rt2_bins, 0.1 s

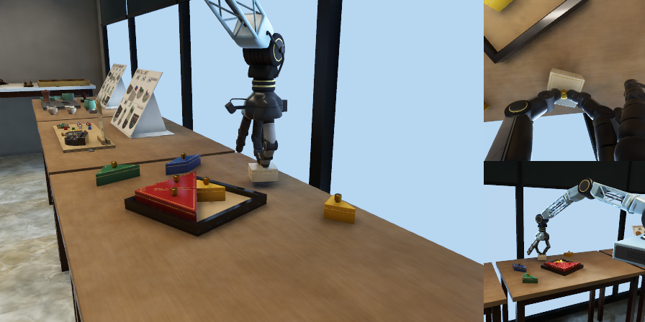R 935 1 74, 0 0 -100, 50 87 0, 8, tips 0 -18 175, 30 112 167, 0 14 177, -30 110 169. Camera 121 -668 346, 71 65 -26, 68 -74 0

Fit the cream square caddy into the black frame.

0 113 124 139 128 128 128 255 128 128 128 128 126 129 128 128 128 128 128 128
